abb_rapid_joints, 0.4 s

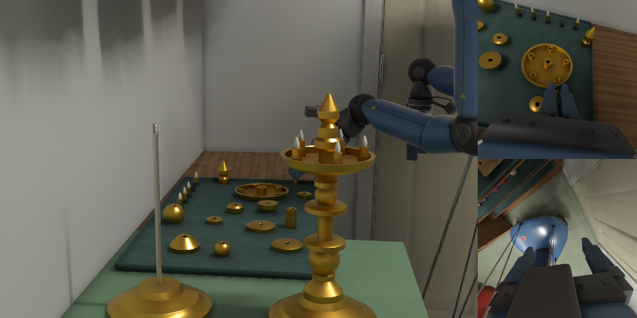R joints 0 -26 132 0 -106 0, 272 -215 843, 0 0 -100, 0 -100 0, 94. L joints -27 -12 110 -36 -69 -125, 472 152 840, 65 28 -71, 40 -92 0, 11. Torso joints 693. Base. Camera -180 1589 1230, 48 -85 -22, -87 -49 0
T_ROB_R: MoveAbsJ [-0.1,-25.7,131.7,0.0,-106.1,0.1], vmax, fine, tool0;
T_ROB_R: g_MoveTo 94.0;
T_ROB_L: MoveAbsJ [-27.2,-12.3,109.6,-35.8,-69.2,-124.9], vmax, fine, tool0;
T_ROB_L: g_MoveTo 11.3;
Set_torso [692.9];
Set_base [0.0,0.0,0.0];

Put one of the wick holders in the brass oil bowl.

T_ROB_R: MoveAbsJ [-0.1,-25.7,131.8,0.0,-106.0,0.1], vmax, fine, tool0;
T_ROB_L: MoveAbsJ [-21.9,-8.5,106.0,-33.4,-66.4,-129.7], vmax, fine, tool0;
T_ROB_L: g_MoveTo 0.0;
